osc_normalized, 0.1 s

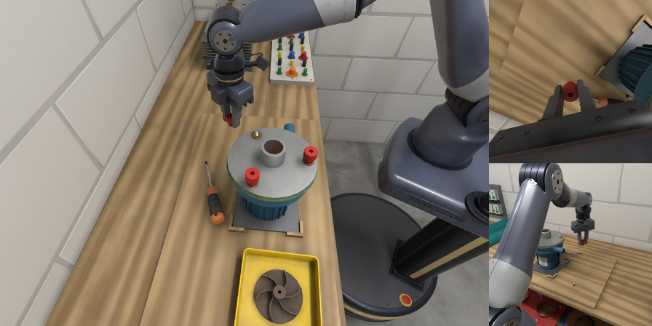R 559 289 147, 1 0 -100, -97 23 -1, 26. Base. Camera 262 693 596, 33 -52 -78, -85 -53 0

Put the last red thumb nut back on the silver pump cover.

[-0.004, 0.001, 0.110, 0.000, 0.000, 0.274, 1.00, 0.000, 0.000, 0.000]
